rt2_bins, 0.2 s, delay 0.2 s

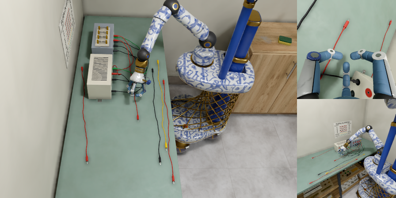R 494 381 74, 15 57 -81, 94 16 29, 22, tips 0 -19 133, 16 10 133, -17 9 133. Base. Camera 438 1528 1397, -2 -65 -76, -100 -6 7

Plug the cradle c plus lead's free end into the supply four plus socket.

0 120 147 123 123 130 156 214 128 128 128 128 128 128 128 128 128 128 128 128
